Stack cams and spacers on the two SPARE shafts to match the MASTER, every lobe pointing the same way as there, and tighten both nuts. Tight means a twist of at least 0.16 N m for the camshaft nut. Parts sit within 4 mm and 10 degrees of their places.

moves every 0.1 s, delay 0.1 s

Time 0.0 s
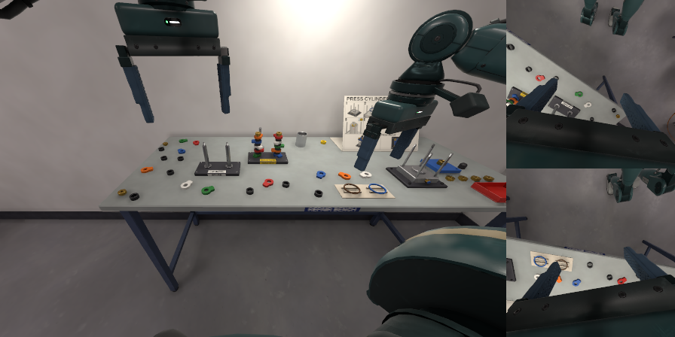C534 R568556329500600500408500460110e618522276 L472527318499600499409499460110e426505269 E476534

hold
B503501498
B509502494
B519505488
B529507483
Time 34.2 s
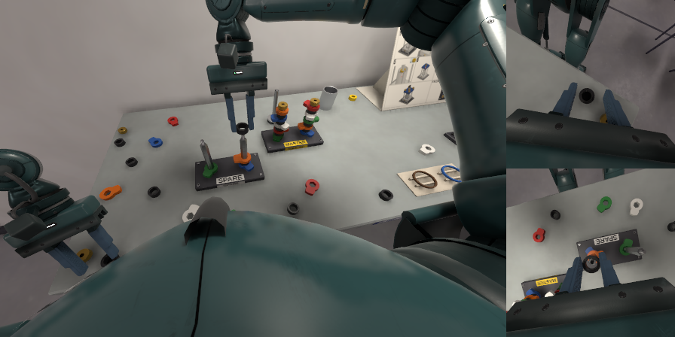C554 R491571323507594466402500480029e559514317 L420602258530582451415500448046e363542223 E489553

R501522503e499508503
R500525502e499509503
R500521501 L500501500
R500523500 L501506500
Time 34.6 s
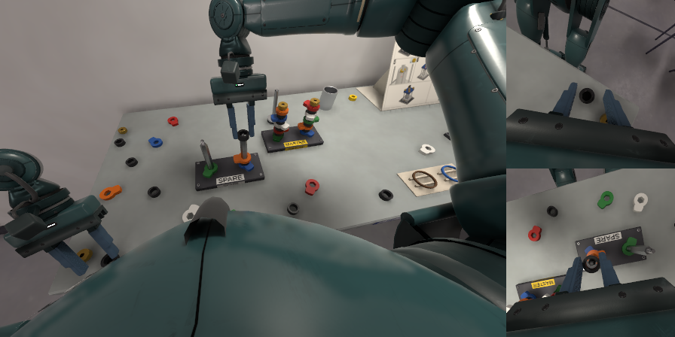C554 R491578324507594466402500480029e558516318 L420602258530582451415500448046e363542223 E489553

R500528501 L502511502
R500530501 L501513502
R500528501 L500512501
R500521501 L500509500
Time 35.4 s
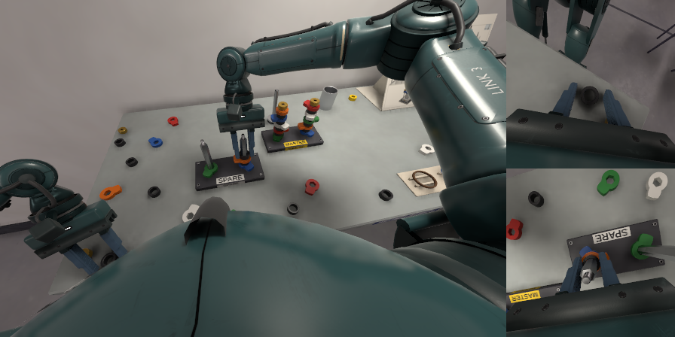C554 R491595324507594466402500479029e558525321 L421609258530582451415500447046e363543225 E489553

hold
R500500500
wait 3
R500500500500500500517 L500500500500500500460
L500500500500500500460
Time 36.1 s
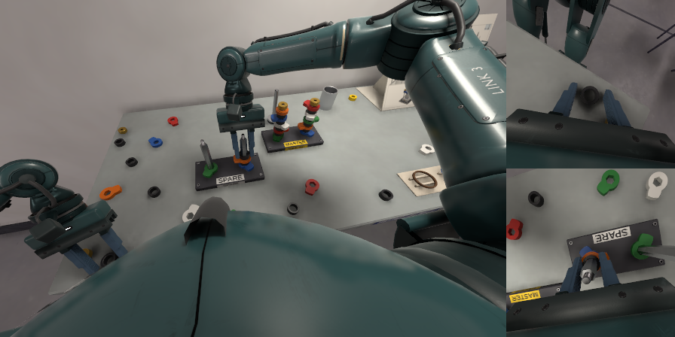C554 R491595324507594467402500479029e558525321 L421609258530582451415500447046e363543225 E489553

L500500500500500500460
R500500500 L500500500500500500465
hold
hold
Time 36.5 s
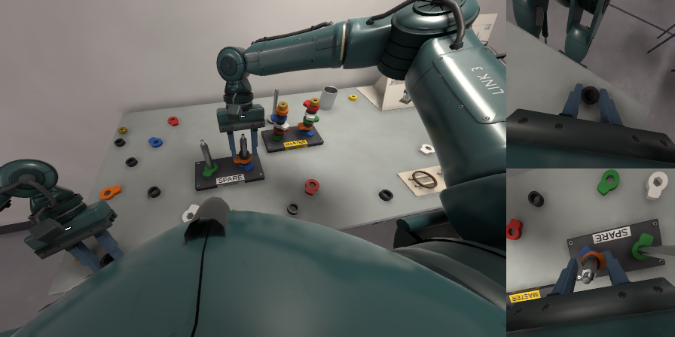C554 R491595324507594467402500479046e558525321 L421609258530582451415500447029e363543225 E489553

R500499500 L501499501
R499485499502504500500 L505489507500499500500
R499468497505509500508 L512475515500496500500
R496470480509516500500 L522468527500494500500
R491485460512522500500e511470490 L532469538500493500500
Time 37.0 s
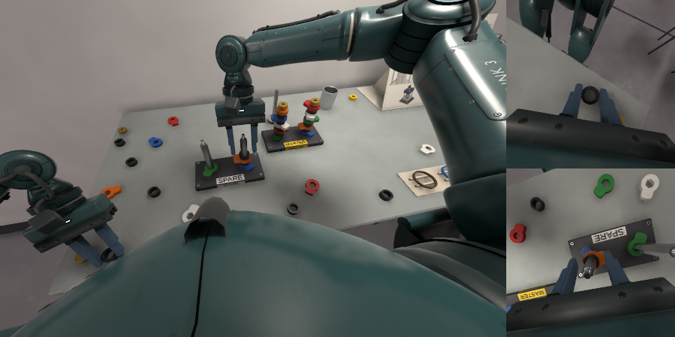C554 R491589323505595470401500486047e560521319 L423603262531582452416500445029e364542227 E489553

R488506448512522500500e499473491 L537470546499493499500
R488523444511520499500 L538471548500493499500
R489532443510519498500 L538472547500492499500
R489533444510519497500 L538472547500492499500e522488546
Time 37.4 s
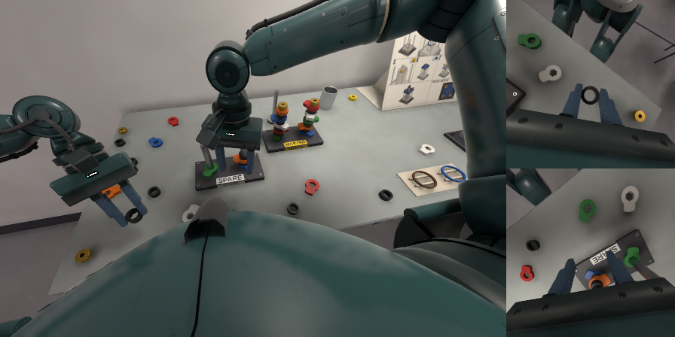C554 R486589303498599487401500517054e559510316 L438590280536582455422499437029e368540248 E489553

R491531453508516498500 L538472547501492499500e526484544
R494526467506512498500 L537472547501492500500
R497515482503508499500 L537472547500492500500
R499505493 L537474546500493499500
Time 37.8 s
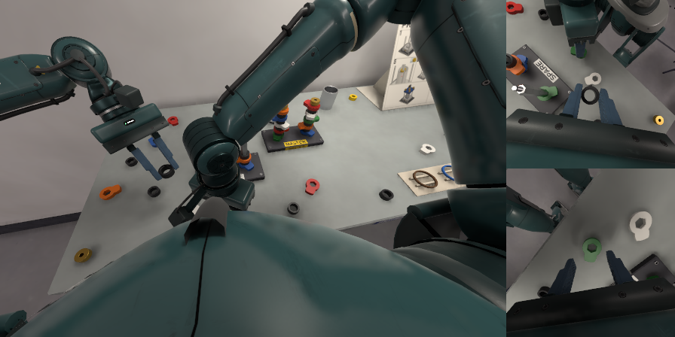C554 R483602283500600499408500538054e539505313 L454578300541582459430499429029e379533268 E489553

R500501499 L531483539501494499500
L523493530501494500500
L512499517
L504500507
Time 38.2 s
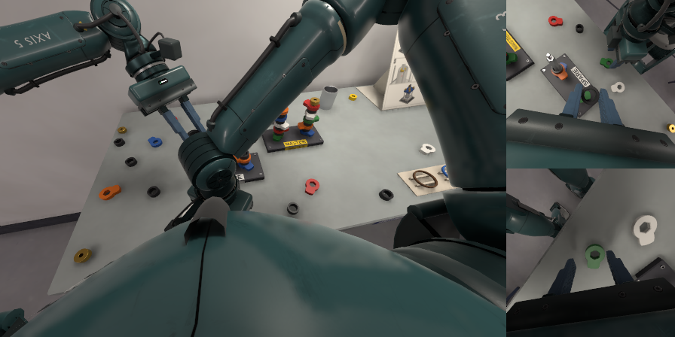C554 R482603281500600500409500541054e537505312 L467570317544582463437499422029e392530281 E489553

hold
hold
L500501500
hold
hold
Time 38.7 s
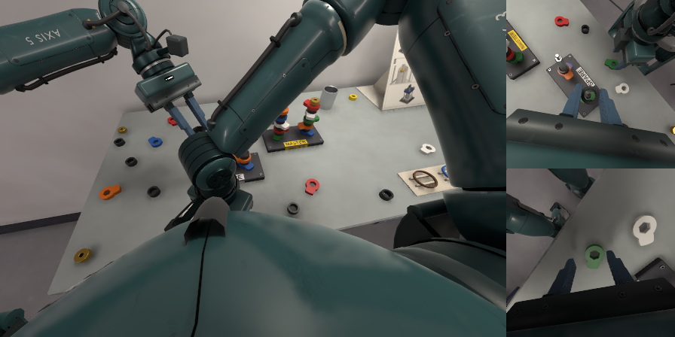C554 R482603281500600500409500541054e537506312 L468570319545582464438500422029e394530282 E489553

L500501500
hold
hold
hold
L500511500
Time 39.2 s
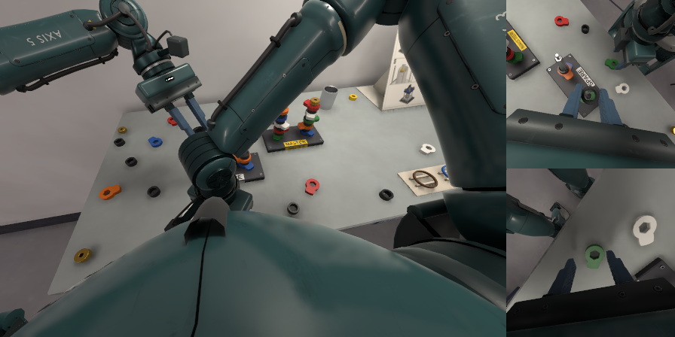C554 R482603281500600500409500541054e537506312 L468570319545582464438500422029e394530282 E489553

L500521500
L499522499e498508500
L500519500e498506499
L500521500e499508500
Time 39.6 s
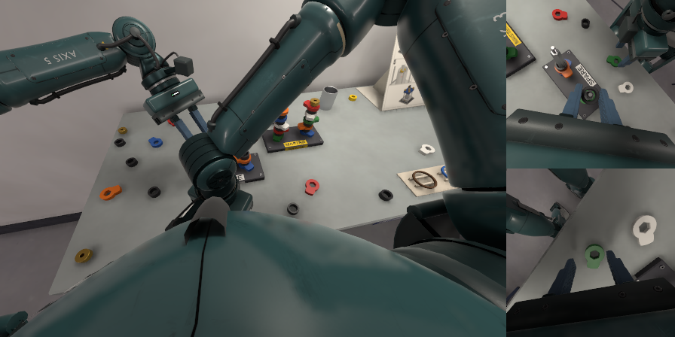C554 R483604281500600500409500541054e537506312 L468578318545582464438500422029e393534282 E489553

R500501500 L500527500e500512501
R498505503 L500531500e500512500
R496511505 L499534500
R497513504 L499531500
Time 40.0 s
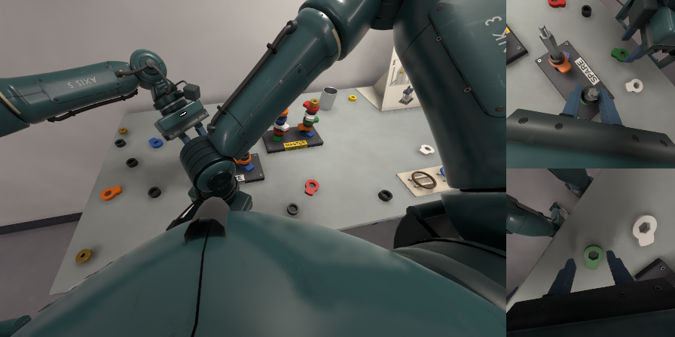C554 R482605282500600500409500541054e536506313 L468590318545582464438500422029e393538283 E489553

R498513502 L500525500
R500510501 L500519500
R500506500 L500511501
L500505501
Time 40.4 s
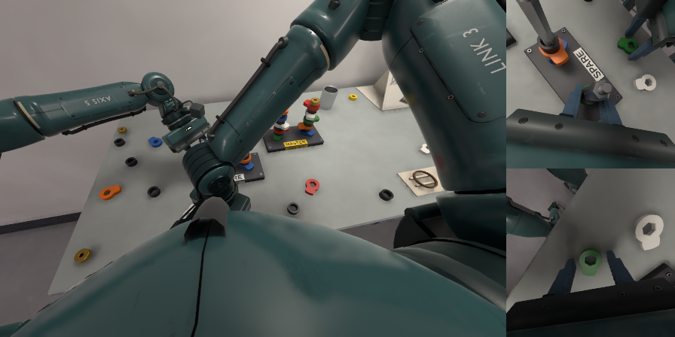C554 R481610283500600500409500541054e534510313 L469600318545582464438500422029e394543283 E489553

hold
hold
R500500501500500500460 L499500500500500500517
R500500501500500500460
